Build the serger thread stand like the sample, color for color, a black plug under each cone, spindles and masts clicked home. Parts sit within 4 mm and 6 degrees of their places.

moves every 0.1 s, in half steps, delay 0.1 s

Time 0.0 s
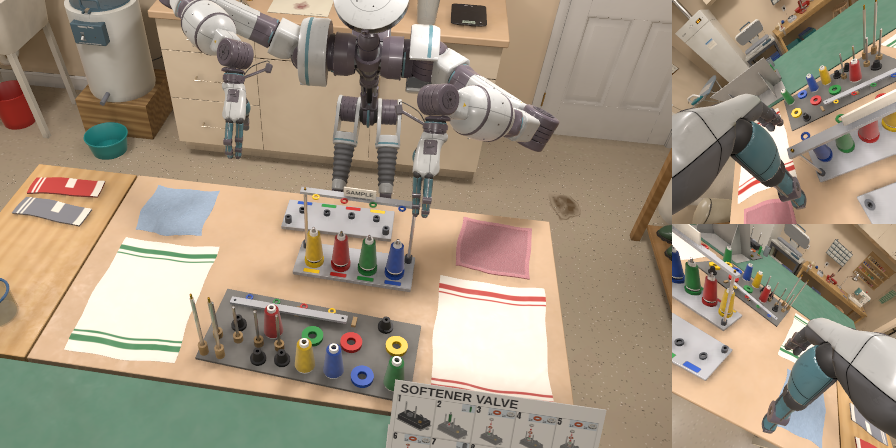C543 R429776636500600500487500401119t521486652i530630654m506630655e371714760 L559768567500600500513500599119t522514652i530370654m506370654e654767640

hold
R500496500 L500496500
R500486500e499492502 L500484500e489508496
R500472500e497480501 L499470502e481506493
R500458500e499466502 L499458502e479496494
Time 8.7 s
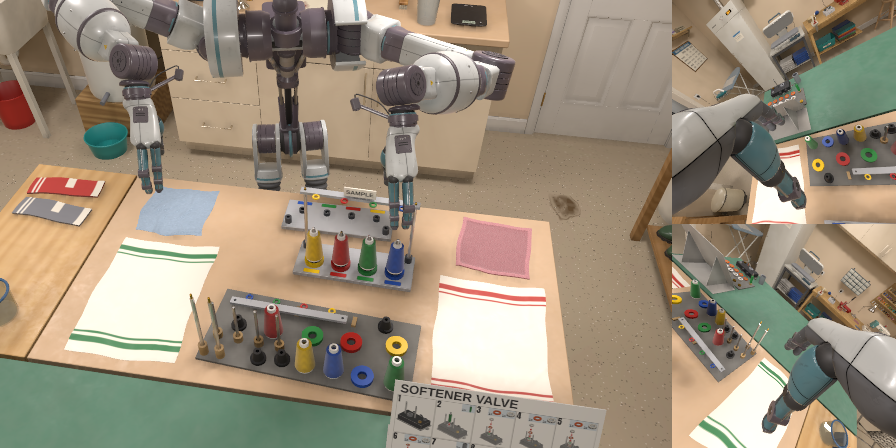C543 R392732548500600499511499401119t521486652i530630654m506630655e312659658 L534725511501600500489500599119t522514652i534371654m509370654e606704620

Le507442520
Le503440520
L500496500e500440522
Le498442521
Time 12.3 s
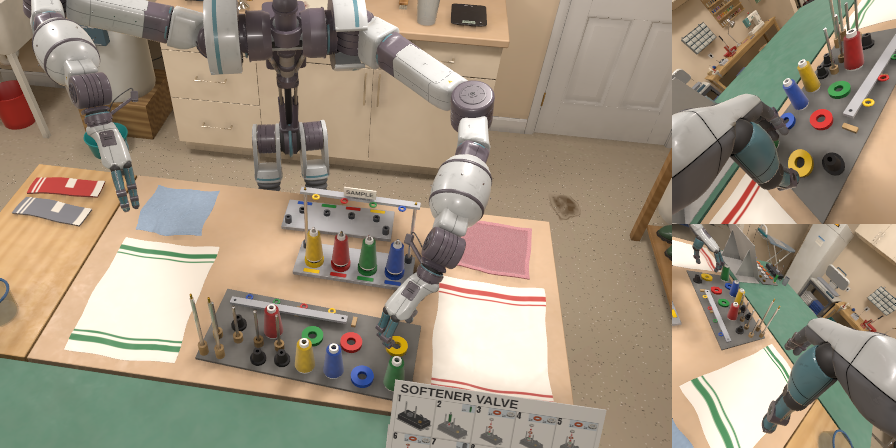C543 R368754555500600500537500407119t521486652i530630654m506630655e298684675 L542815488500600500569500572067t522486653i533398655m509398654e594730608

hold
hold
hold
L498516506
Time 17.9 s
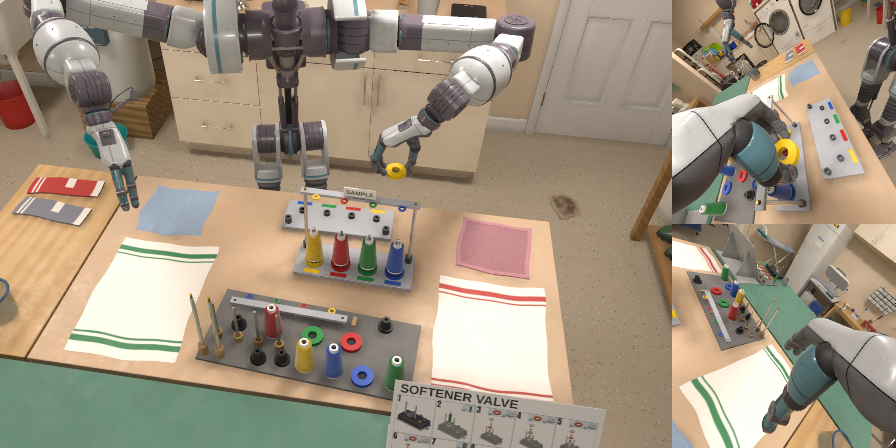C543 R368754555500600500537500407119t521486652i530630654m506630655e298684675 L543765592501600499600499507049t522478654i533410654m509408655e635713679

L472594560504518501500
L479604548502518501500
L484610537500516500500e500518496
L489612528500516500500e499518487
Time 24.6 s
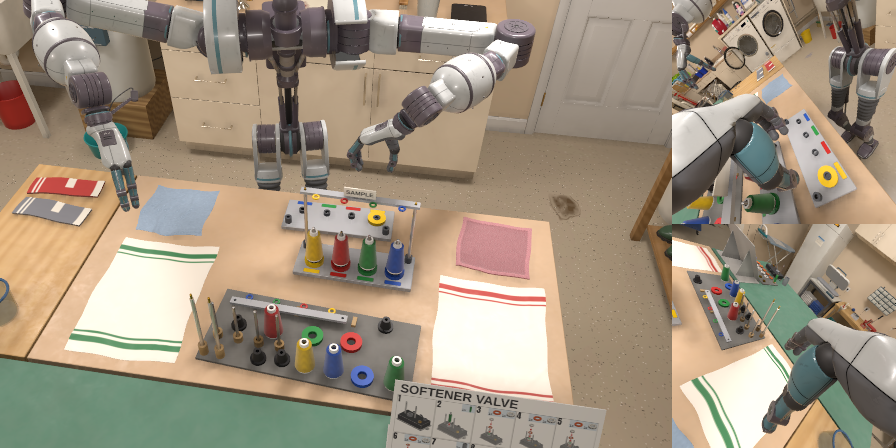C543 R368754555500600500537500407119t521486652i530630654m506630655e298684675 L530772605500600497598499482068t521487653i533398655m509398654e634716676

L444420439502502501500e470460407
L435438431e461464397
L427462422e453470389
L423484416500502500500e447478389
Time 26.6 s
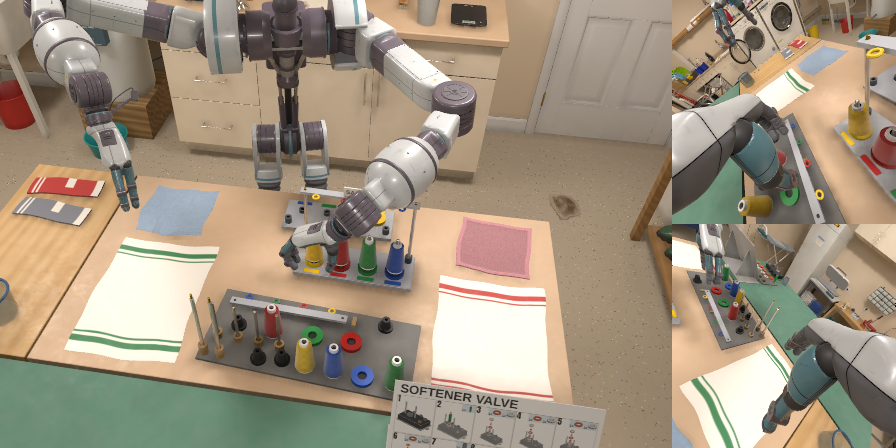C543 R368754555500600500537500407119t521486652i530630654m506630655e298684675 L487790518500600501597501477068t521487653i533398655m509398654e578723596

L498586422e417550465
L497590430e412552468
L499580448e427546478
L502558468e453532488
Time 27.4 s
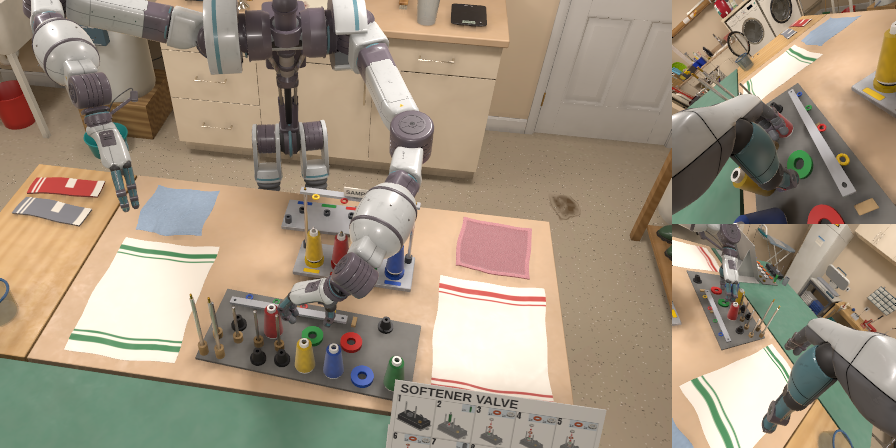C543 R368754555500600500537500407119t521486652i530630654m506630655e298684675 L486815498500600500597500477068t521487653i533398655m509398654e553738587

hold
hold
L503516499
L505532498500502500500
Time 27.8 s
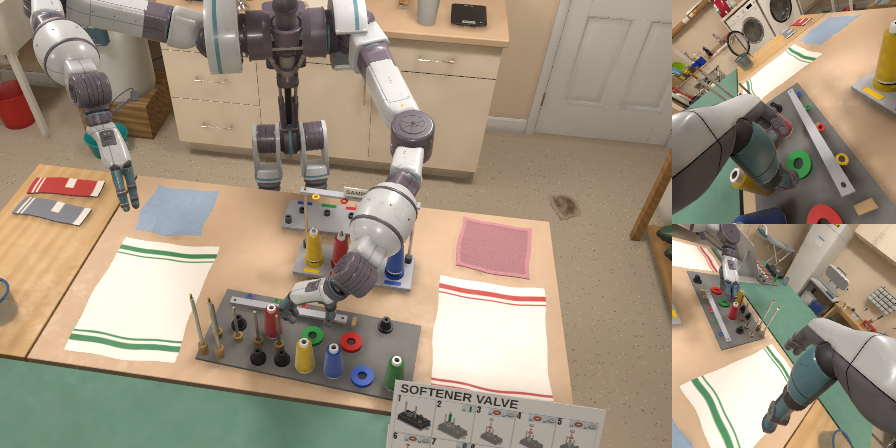C543 R368755555500600500537500407119t521486652i530630654m506630655e298684675 L486816498500600500597500477068t521487653i533398655m509398654e553739587

L504558500
L501568498
L500560500
L500538500e487514499
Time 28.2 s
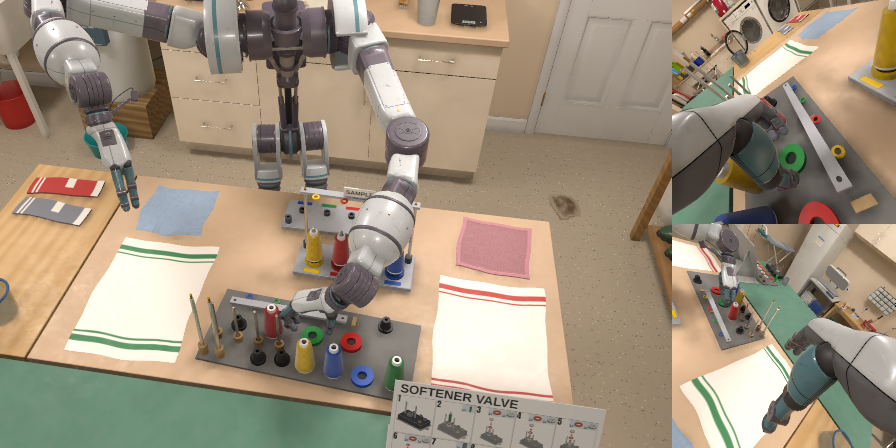C543 R368754555500600500537500407119t521486652i530630654m506630655e298684675 L486826497500600500597500476068t521487653i533398655m509398654e549745587

L500516500
hold
hold
hold
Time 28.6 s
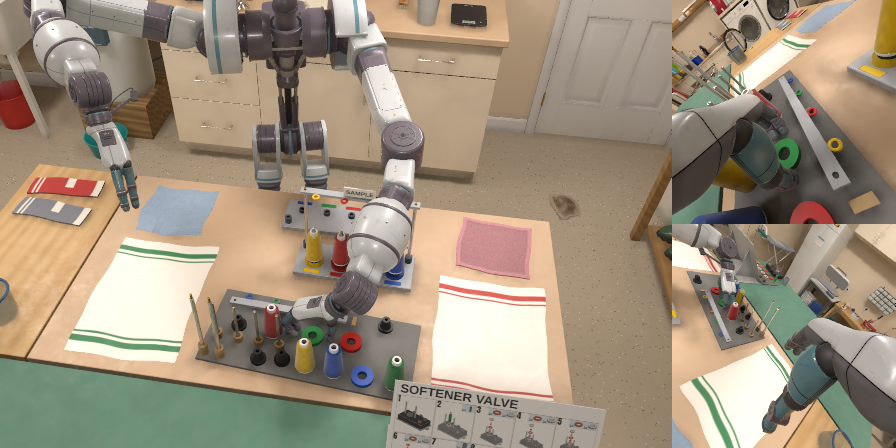C543 R368754555500600500537500407119t521486652i530630654m506630655e298684675 L486831498500600500597500476068t521487653i533398655m509398654e548747587

Lt500499500i500502500m500501500
Lt500495500i500505500m500505500
hold
Lt500495500i500505500m500505500
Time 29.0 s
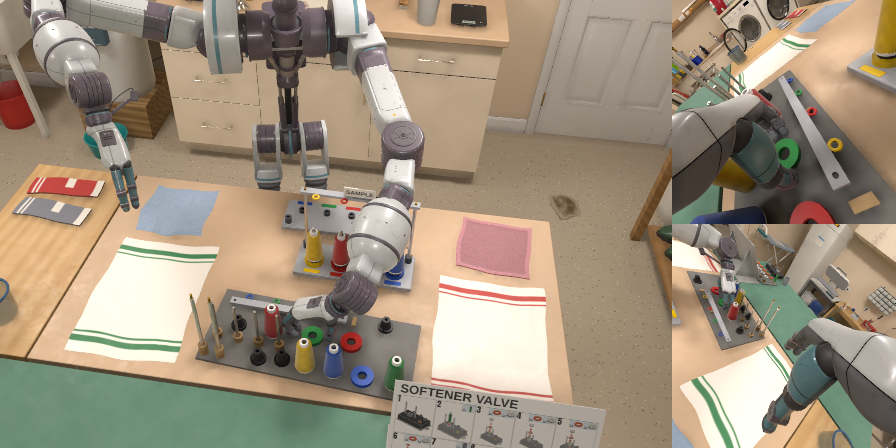C543 R368755555500600500537500407119t521486652i530630654m506630655e298684675 L486831497500600500597500476063t521484653i533401655m509400654e548747587

Lt500496500i500505500m500505500
Lt500496500i500505500
Lt500496500i500505500m500504500
Lt500501500i500505500m500501500
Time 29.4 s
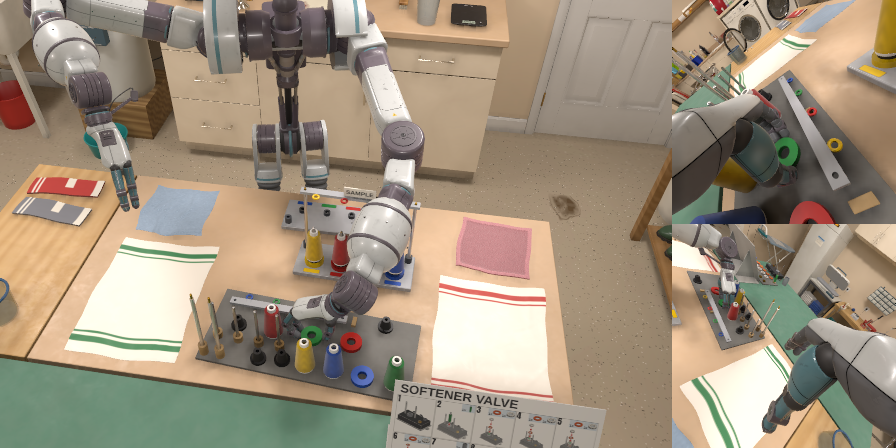C543 R368755555500600500537500407119t521486652i530630654m506630655e298684675 L486831497500600500597500476053t521480653i533406655m509405654e548747587

Lt500501500i500501500
Lt500496500i500501500m500501500
Lt501490499i500502499m500503499
Lt501487498i500504499m500505499
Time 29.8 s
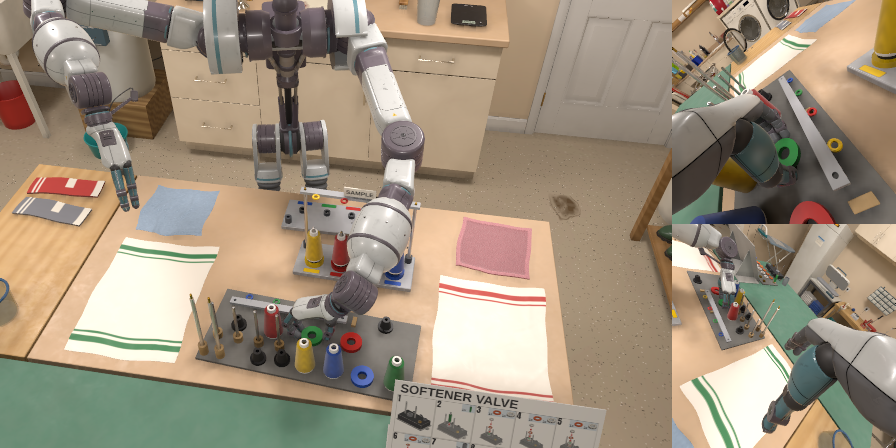C543 R368755555500600500537500407119t521486652i530630654m506630655e298684675 L486831497500600500597500476051t521479653i534408655m509406654e548747587

L500498500t501490498
L500484500t500490499i499506499m500506499
L499464504
L493436517
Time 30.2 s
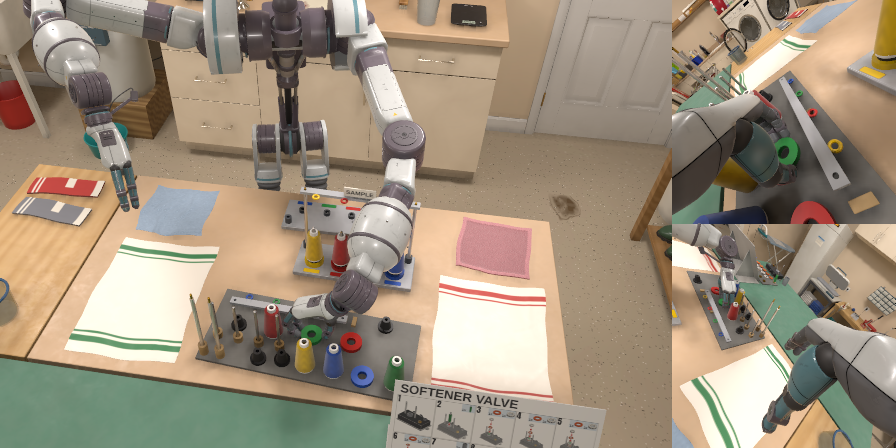C543 R368755555500600500537500407119t521486652i530630654m506630655e298684675 L486829497500600500597500476050t521478653i534408654m509407654e548746587

L491418533t501489499e563450510
L487406551e576440515
L483406566e576442519
L479412576502502501500e572448524
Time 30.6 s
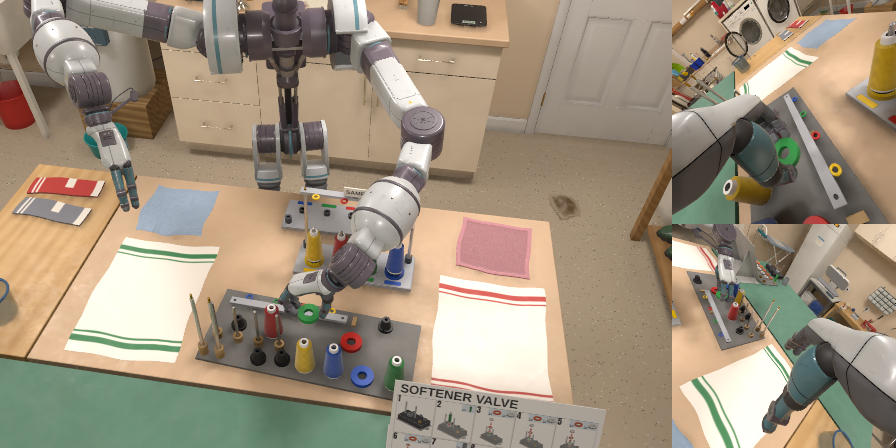C543 R368754555500600500537500407119t521486652i530630654m506630655e298684675 L484812505501600499597499476050t521478653i533409654m509407654e560737589

L476414579e566450524
L474416582e559452525
L475420585503502503500e553454525
L479420586e547452527
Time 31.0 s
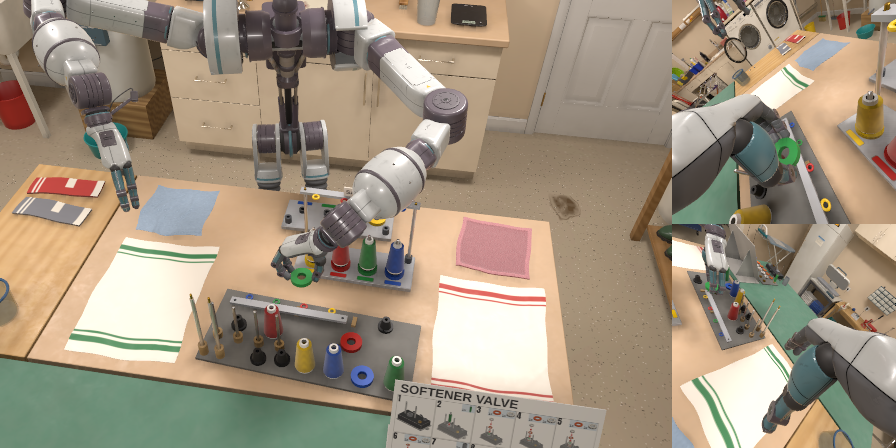C543 R368755555500600500537500407119t521486652i530630654m506630655e298684675 L479795522501600499597499475050t521478653i533409654m509407654e574726594

L480424589502504501500e545456526
L483426592e545458528
L486430596e544460530
L492432596504502501500e544460535
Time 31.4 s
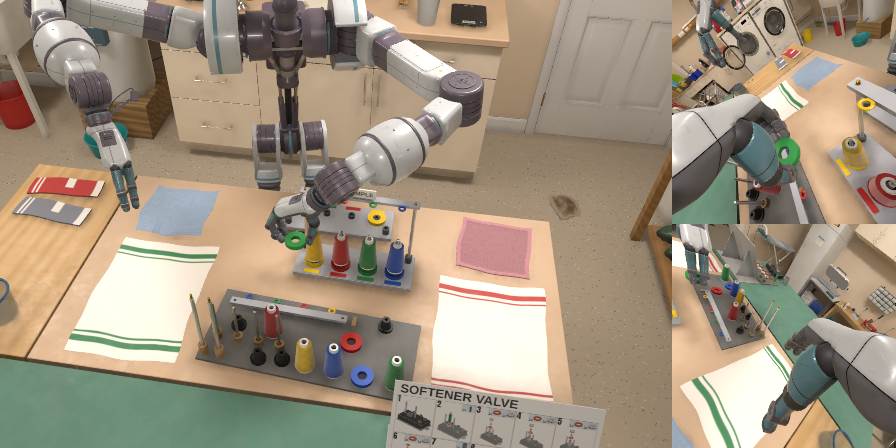C543 R368755555500600500537500407119t521486652i530630654m506630655e298684675 L475778543501600499596499473050t521478653i533409654m509407654e587714602

L495436599e542462536
L502444604502502501500e545468539
L508448606502504501500e546472542
L518456608e552476548
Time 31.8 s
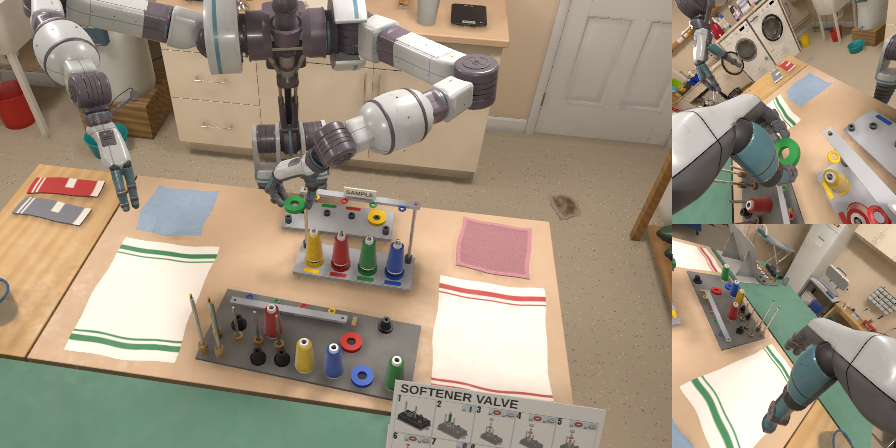C543 R368755555500600500537500407119t521486652i530630654m506630655e298684675 L476766564501600499596499472050t521478653i533409654m509407654e596706610

L526466609e553480555
L534478610502502501500e558488561
L541490609e560496566
L546512606504502501500e562510572
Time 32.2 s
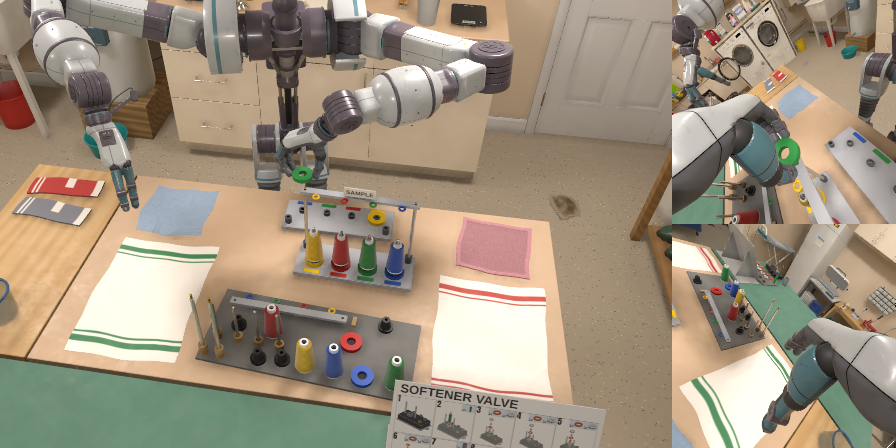C543 R368755555500600500537500407119t521486652i530630654m506630655e298684675 L482761587500600499596499470050t521478653i533409654m509407654e608703622

L547530600e558518572
L542554590502504501500e550528565
L536578579e540540552
L530594561e531546542
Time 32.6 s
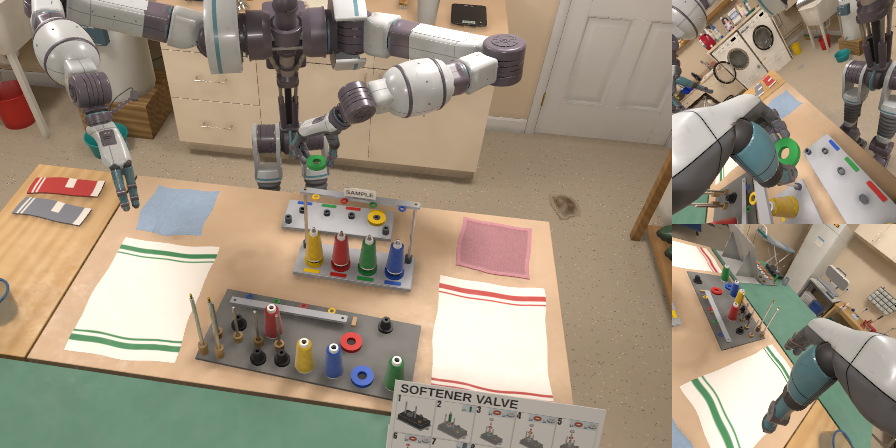C543 R368755555500600500537500407119t521486652i530630654m506630655e298684675 L491771606500600499595500469050t521478653i533409654m509407654e618708636

L522602547503502499500e519546527
L517610534e512548518
L512614529e507550509
L510614519500502500500e503550503
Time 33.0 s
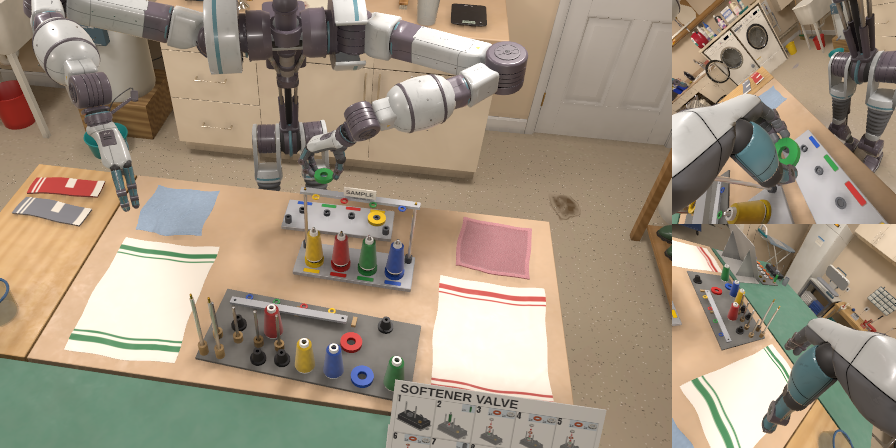C543 R368754555500600500537500407119t521486652i530630654m506630655e298684675 L495793614500600500595500468050t521478653i533409654m509407654e622718641

L507616516e497552497
L505612509498502499500e494550493
L504604506e490546492
L503580503e492536493
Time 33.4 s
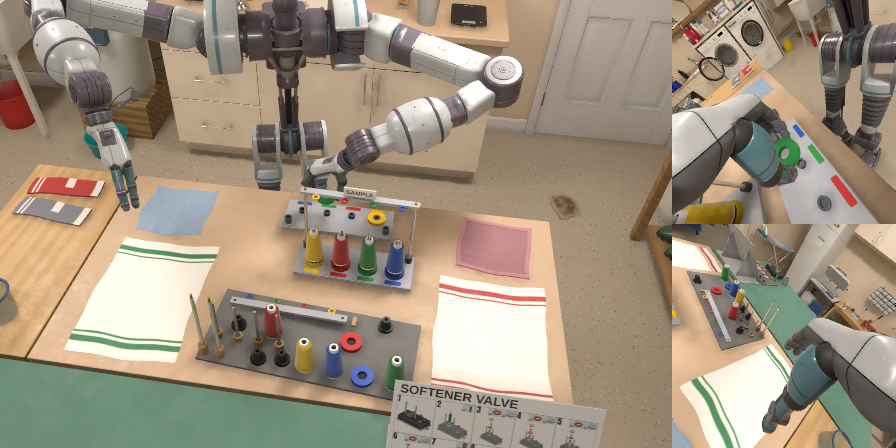C543 R368755555500600500537500407119t521486652i530630654m506630655e298684675 L496817616500600500594500467050t521478653i533409654m509407654e620729639

L501552503
L500524500
hold
hold
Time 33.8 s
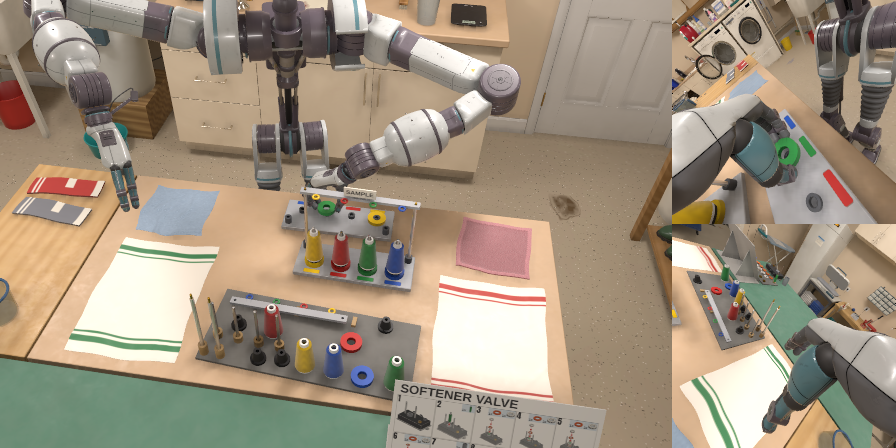C543 R368754555500600500537500407119t521486652i530630654m506630655e298683675 L496824616500600500594500467050t521478653i533409654m509407654e620732638

L499500502
hold
L502502501501500498500
L502504501501500496500
L502506501
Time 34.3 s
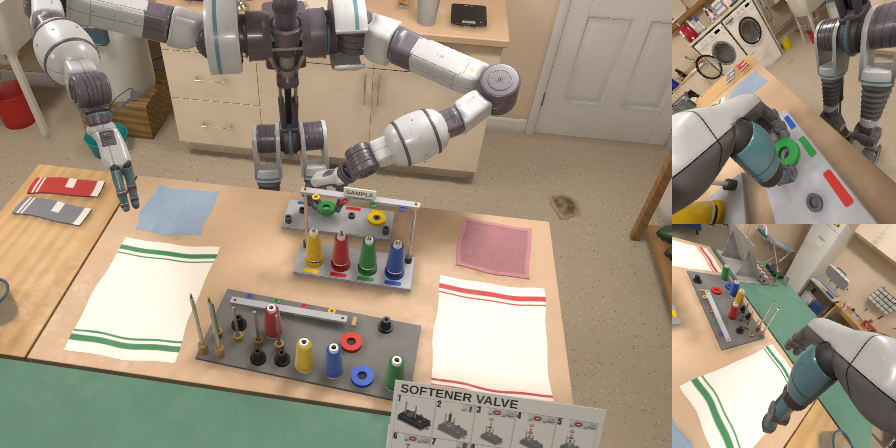C543 R368755555500600500537500407119t521486652i530630654m506630655e298683675 L496824616501600500594499467050t521478653i533409654m509407654e619732638

L499506502
L499510502
L500514500
L503520499
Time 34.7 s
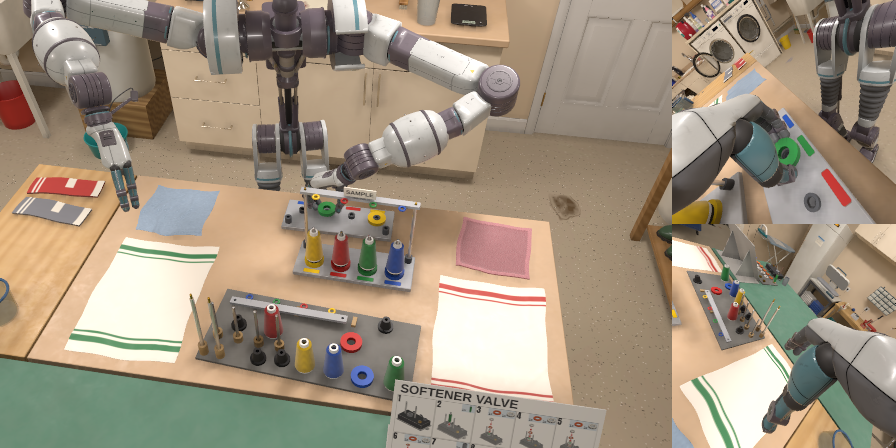C543 R368755555500600500537500407119t521486652i530630654m506630655e298683675 L496825617502600500594499467050t521478653i533409654m509407654e619733638

L500522500
L500514500
L500504500t502489499i500505500m499505499
hold
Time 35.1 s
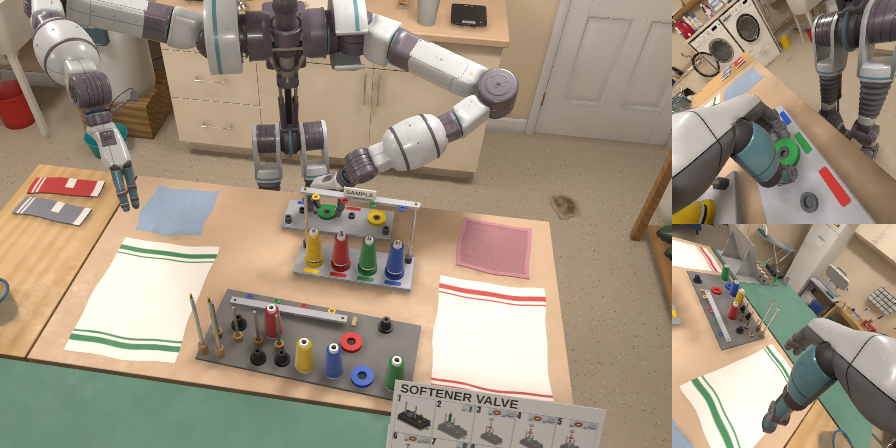C543 R368755555500600500537500407119t521486652i530630654m506630655e298683675 L496829616502600500594499467050t521479653i533409654m509407654e619735637

hold
Lt501491499i500503500m500504500
Lt500497500i500501500m500501500
Lt500501500i500499500m500499500
hold
Li500499500m500499500
Lt500501500i500498500m500498500
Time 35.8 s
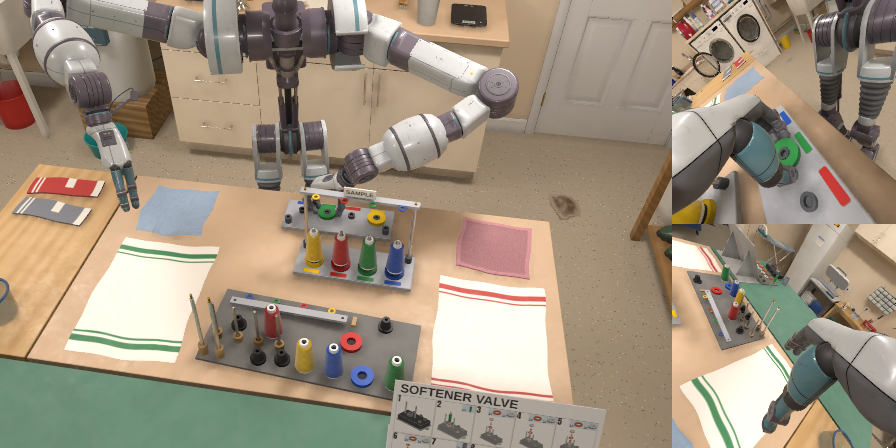C543 R368755555500600500537500407119t521486652i530630654m506630655e298684675 L496829617501600500594499467053t521481654i534409655m509407654e619735637

Lt500503500i500496500m500496500
Lt500506500i500489500m500491500
Lt500506500i500487500m500489500
Lt500503500i500487500m501490500
Lm501493501
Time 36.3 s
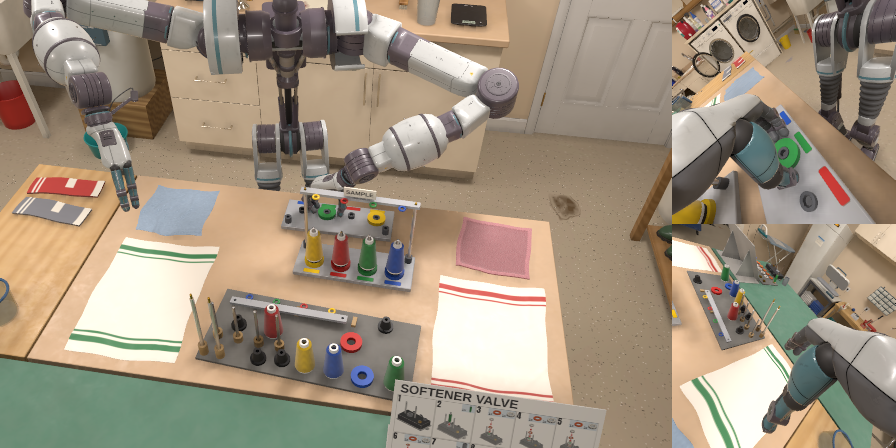C543 R368755555500600500537500407119t521486652i530630654m506630655e298683675 L496829617501600501594499467065t521486654i534400655m509399654e619735637

hold
L500498500i500499500m500497501
L500486500i500504500
L500468500i500505500m500499500
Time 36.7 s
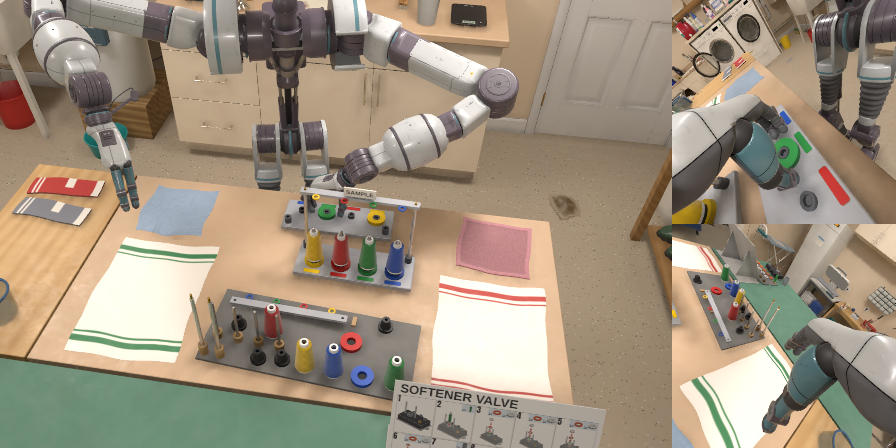C543 R368755555500600500537500407119t521486652i530630654m506630655e298684675 L496828617501600500594499467073t521487654i534393654m509393655e619735638

L501434498m500504500e507464505
L499406497m500505500e508450507
L498390495e509446510
L497386492e509448510
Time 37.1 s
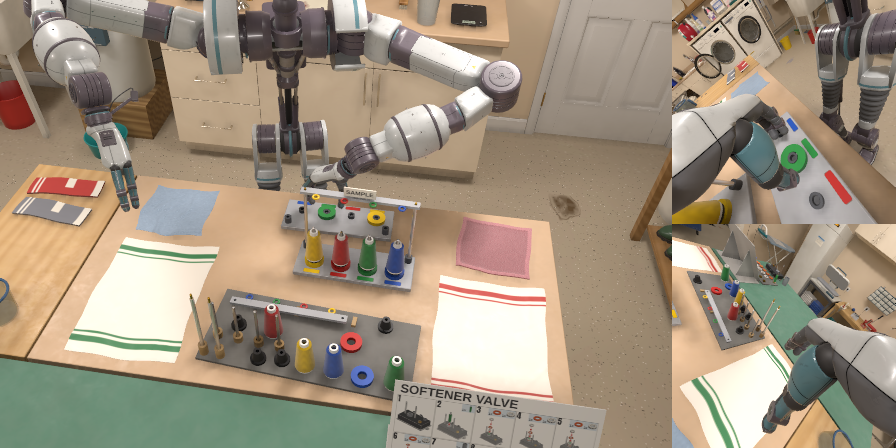C543 R368754555500600500537500407119t521486652i530630654m506630655e298683675 L496816616502600500594498467069t521487654i534397654m509396655e620728639

L498386488502498501500e507450509
L496386483e505448504
L495386479e500450500
L493386474500498500500e495452496
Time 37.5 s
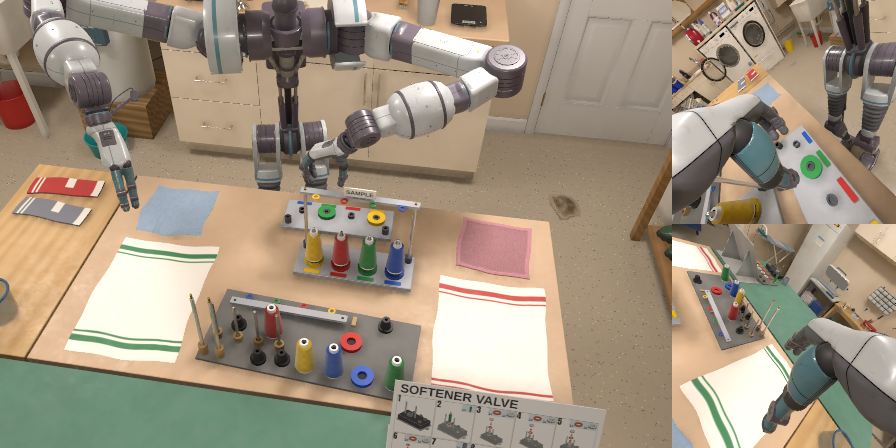C543 R368755555500600500537500407119t521486652i530630654m506630655e298684675 L496793614501600500595499467069t521487654i534397654m509397655e622718641

L492388465e491452490
L489394457502498501500e486454482
L486400443502498501500e478460470
L484410427e473458464
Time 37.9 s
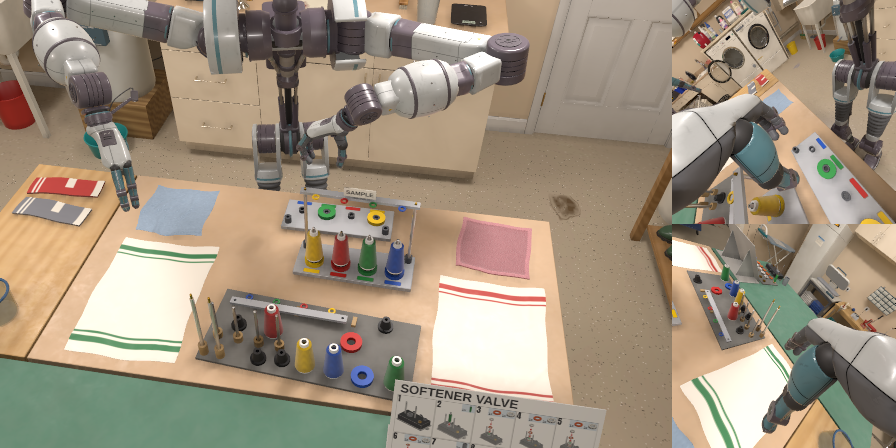C543 R368755555500600500537500407119t521486652i530630654m506630655e298684675 L494767607501600500595499469069t521487654i534397654m509397655e619706638

L480430413500498500500
L477448399500496500500
L478476392e453492439
L480496387e451498438
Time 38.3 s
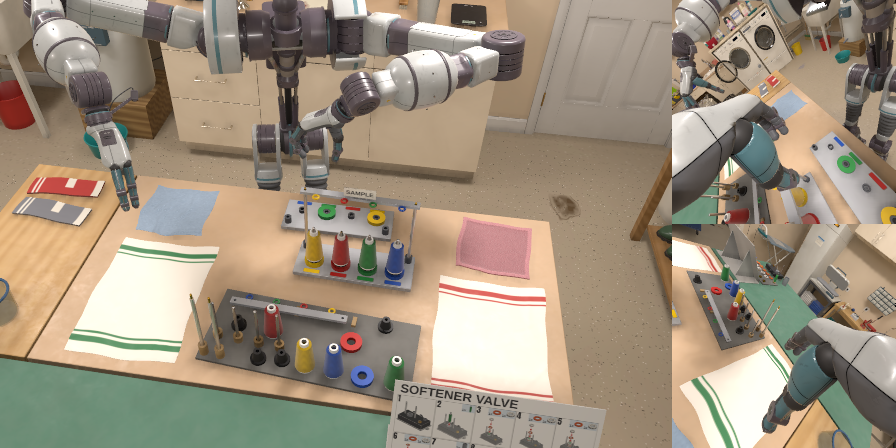C543 R368755555500600500537500407119t521486652i530630654m506630655e298684675 L490754588501600500596499470069t521487654i534397654m509397655e611701627

L483512384498498499500e452504441
L490522384e453512445
L499530388498498499500e457516451
L504534390497498501500e459520458
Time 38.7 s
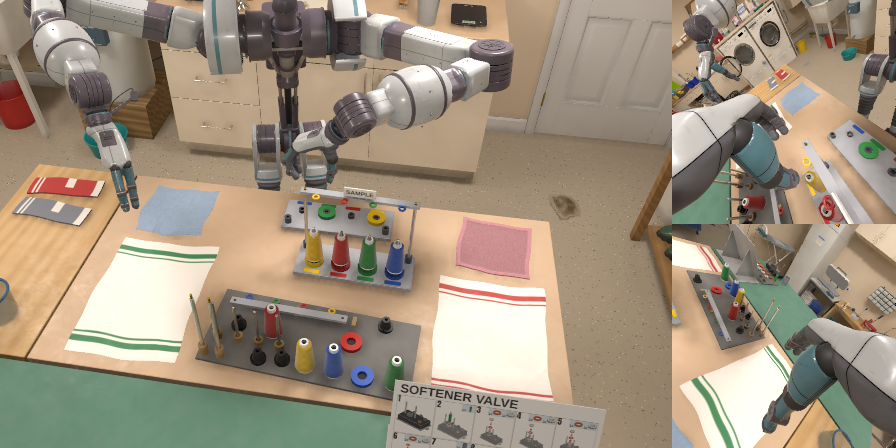C543 R368755555500600500537500407119t521486652i530630654m506630655e298684675 L487755567501600501596499471069t521487654i534397654m509397655e603702617

L511548395e462528459
L518550395498496499500e463528464
L524562400e464534465
L529564404e467536470
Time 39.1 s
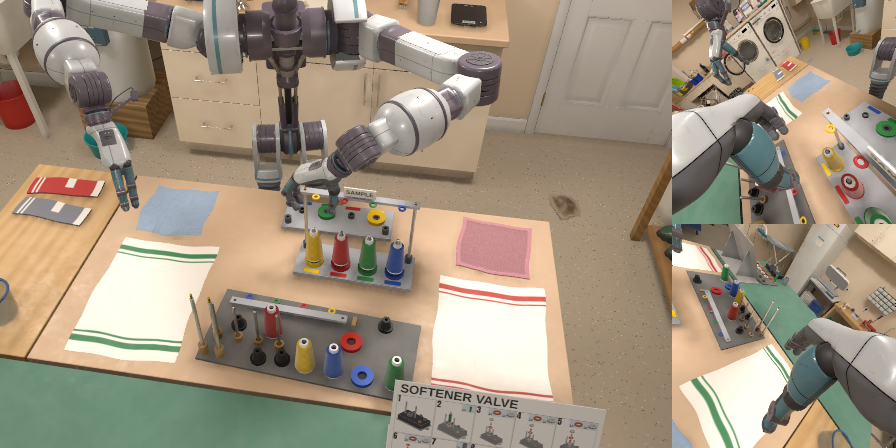C543 R368755555500600500537500407119t521486652i530630654m506630655e298683675 L489765543500600502596500473069t521487654i534397654m509398655e593709607

L533570410e468538472
L538572414496498499500e467540474
L541574417e466540476
L542578420498496499500e463542475
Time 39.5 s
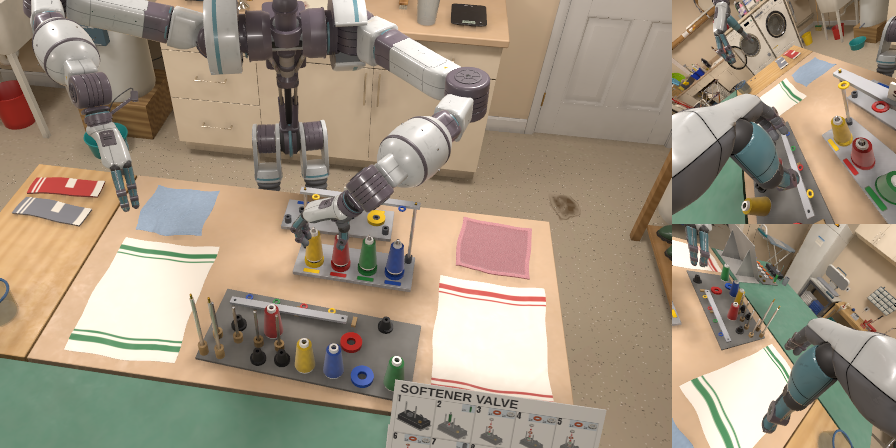C543 R368755555500600500537500407119t521486652i530630654m506630655e298683675 L495777526500600501596500474069t521487654i534397654m509398655e587716602

L541580422e457544472
L541580422498498499500e451544472
L541582424e443546469
L540584425e433548469
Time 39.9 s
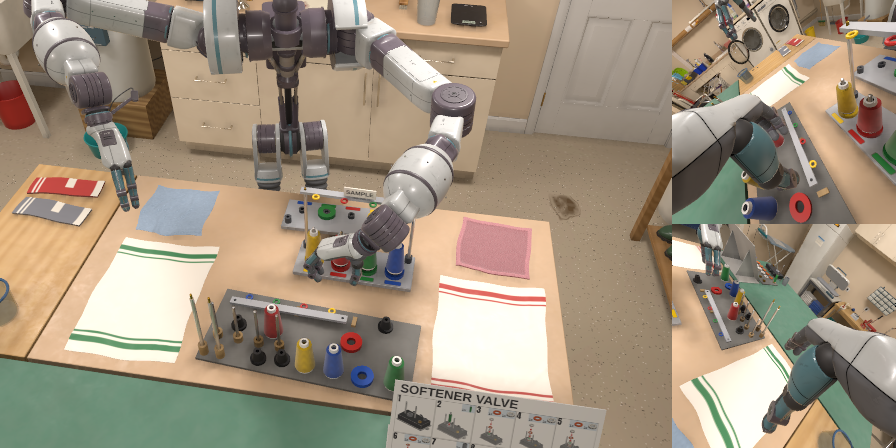C543 R368754555500600500537500407119t521486652i530630654m506630655e298683675 L504794508499600501597501475069t521487654i534397654m509398655e575727594

L535586432e424550468
L532582441497498497500e421546471
L522570461e436538481
L512548479e461526491
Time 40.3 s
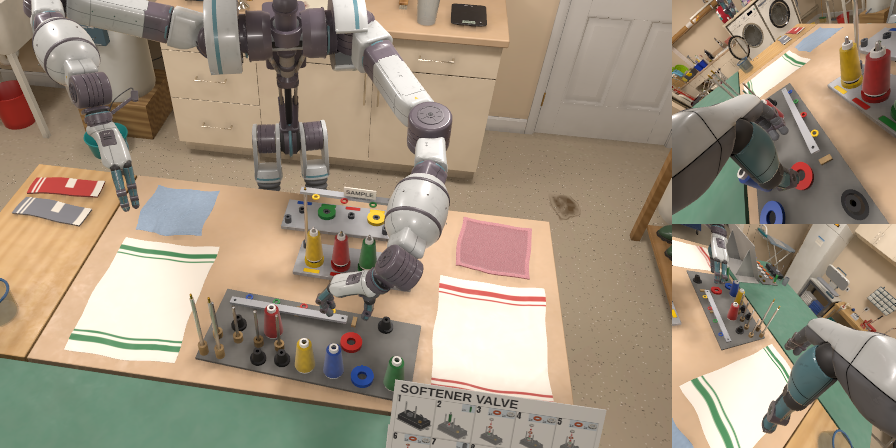C543 R368755555500600500537500407119t521486652i530630654m506630655e298683675 L511811494499600501597501476069t521487654i534397654m509398655e559737588

L505524493e484512496
L503510499498500499500
hold
hold
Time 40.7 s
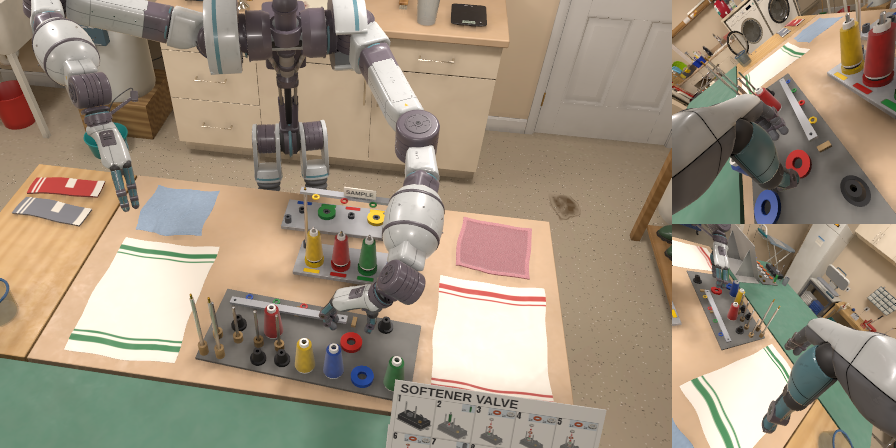C543 R368754555500600500537500407119t521486652i530630654m506630655e298684675 L512815493500600500597500476069t521487654i534397654m509398655e557739588

hold
hold
L500514500
L503532499
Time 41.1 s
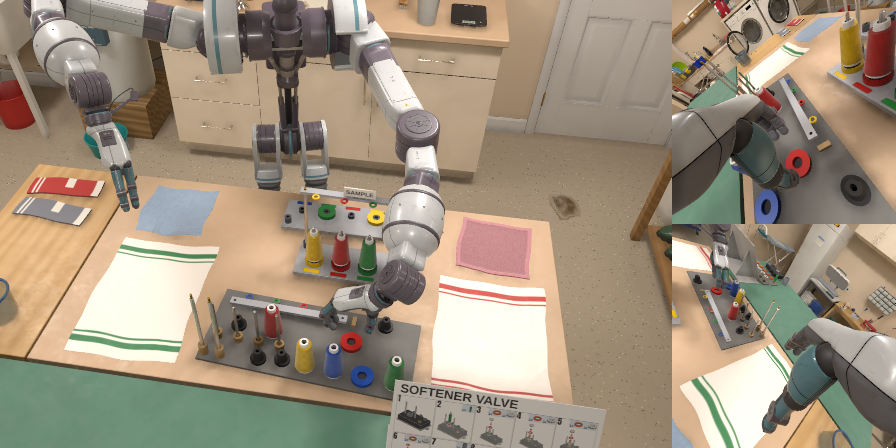C543 R368755555500600500537500407119t521486652i530630654m506630655e298684675 L512816493500600500597500476069t521487654i534397654m509398655e557739588

L500558500
L499566497
L500560500
L500538500
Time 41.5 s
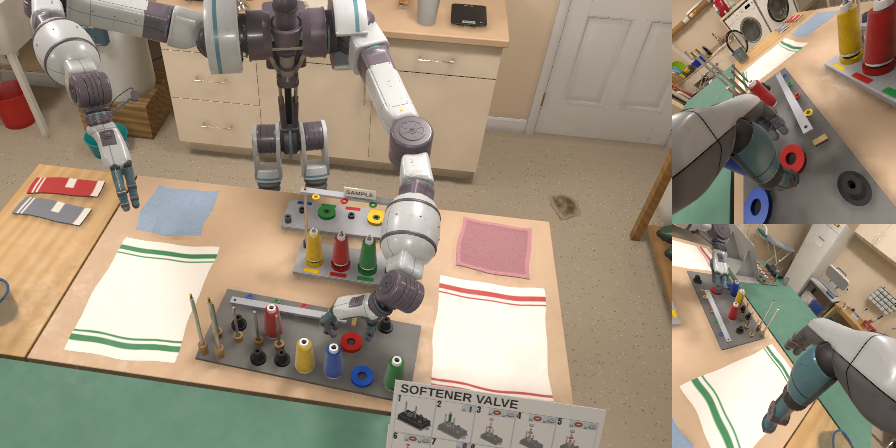C543 R368755555500600500537500407119t521486652i530630654m506630655e298684675 L512826493500600500597501476069t521487654i534397654m509398655e552745587

L500516500
hold
hold
hold
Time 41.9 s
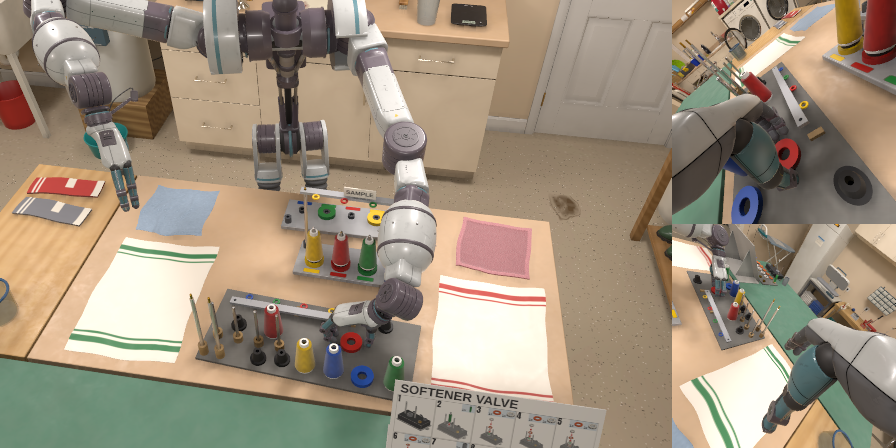C543 R368754555500600500537500407119t521486652i530630654m506630655e298684675 L512831492500600500597500476069t521487654i534397654m509398655e549748587

Li500502500m500502500
Lt500496500i500505500m500505500
Li500505500m500505500
Lt500496500i500505500m500506500
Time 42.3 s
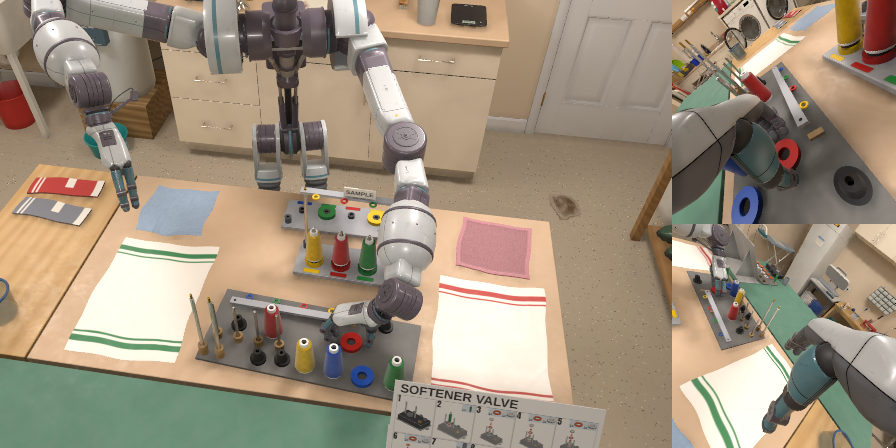C543 R368755555500600500537500407119t521486652i530630654m506630655e298684675 L512831492500600500597500476064t521485654i534401655m509401655e549748587

Lt500496500i500505500m500506500
Lt500496500i500505500m500506500
Lt500496500i500505500m500506500
Lt500501500i500505500m500501500
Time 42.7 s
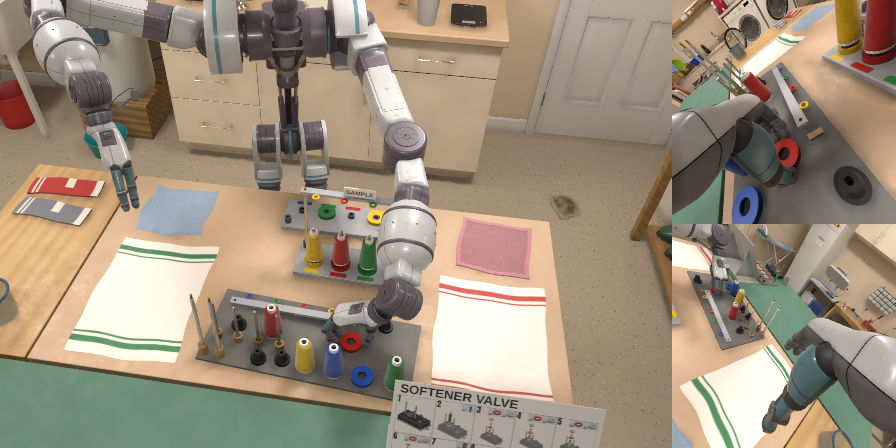C543 R368755555500600500537500407119t521486652i530630654m506630655e298684675 L512831492500600500597500476054t522481654i534406655m509407655e549748587

Li500505500
Li500505500
Li500505500
Lt500494499i500501500m500503499
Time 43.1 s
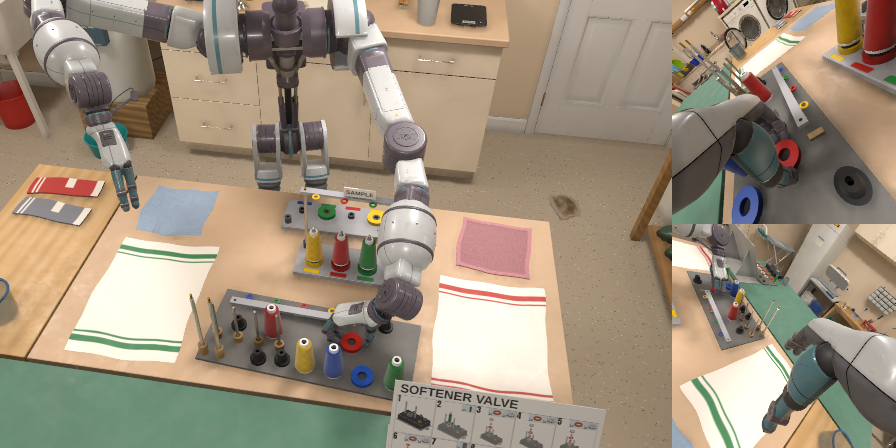C543 R368755555500600500537500407119t521486652i530630654m506630655e298684675 L512831492500600500597500476053t521483654i534411655m509407655e549748587

Lt500489499i500501500m500505499
Lt501486498i499503499m500506498
L500498500t501488499
L500486500t501488499i499506499m500507499
